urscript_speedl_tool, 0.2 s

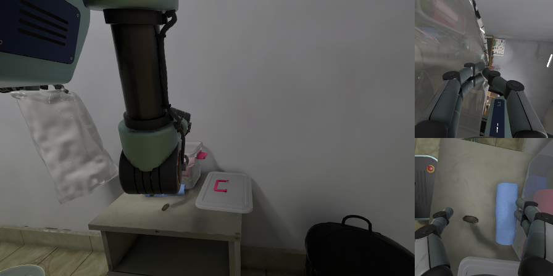R -196 307 662, -40 91 4, -3 -6 100, 111, tips 0 -64 146, 12 63 147, -12 63 147. L -470 -14 678, 97 25 -2, 25 -97 -1, 0, tips 0 5 147, 12 -6 148, -12 -6 148. Base. Camera 388, -1 23 97, 100 6 0

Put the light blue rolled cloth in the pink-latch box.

speedl(in_tool([-0.040, 0.034, 0.108, -0.02, -0.01, 0.07]), a=5) # right
rq_move(31) # right
set_thumb([0.000, 0.000, 0.000]) # right
set_index([0.000, 0.000, 0.000]) # right
set_middle([0.000, 0.000, 0.000]) # right
speedl(in_tool([0.000, 0.000, 0.000, 0.00, 0.00, 0.00]), a=5) # left
rq_move(255) # left
set_thumb([0.000, 0.000, 0.000]) # left
set_index([0.000, 0.000, 0.000]) # left
set_middle([0.000, 0.000, 0.000]) # left
set_base([0.000, 0.000, 0.00])
